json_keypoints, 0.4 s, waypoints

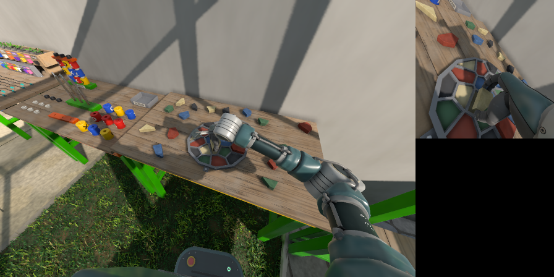R 547 43 56, 0 0 -100, 95 32 0, 53, tips 15 14 124, 24 81 125, 6 82 125, -10 43 56, -22 41 51. Base. Camera 132 10 551, 66 10 -74, 15 -99 0
{"arm": {"points": [547.6, 43.7, 175.6, 512.6, 31.8, 55.7, 581.9, 54.8, 55.5], "thumb": [15.1, 13.7, 124.4], "index": [23.6, 81.2, 125.3], "middle": [6.1, 82.0, 125.3], "ring": [-9.7, 42.9, 55.9], "little": [-21.6, 41.5, 51.0]}, "base": [0.0, 0.0, 0.000]}

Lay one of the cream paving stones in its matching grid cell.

{"arm": {"points": [547.8, 44.0, 155.5, 520.0, 34.3, 35.7, 574.6, 53.3, 35.4], "thumb": [16.1, 32.3, 121.8], "index": [23.1, 71.8, 124.8], "middle": [6.1, 72.6, 123.8], "ring": [-9.9, 42.4, 56.2], "little": [-21.0, 40.6, 51.7]}, "base": [-0.1, -0.1, 0.000]}
